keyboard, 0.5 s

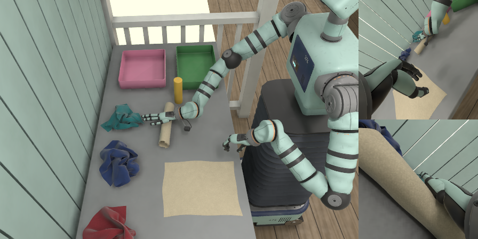R -123 1072 868, -48 88 3, -88 -48 5, 25, tips 46 87 62, 23 121 81, 3 129 86. L 201 959 653, -8 100 2, 97 9 -24, 29, tips 12 -19 105, 18 -60 105, 3 -60 106. Base. Camera 1067, -1 76 65, 100 2 0

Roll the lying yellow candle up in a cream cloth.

R> a4 r1 x1 thumb -2 1 1 L> x1
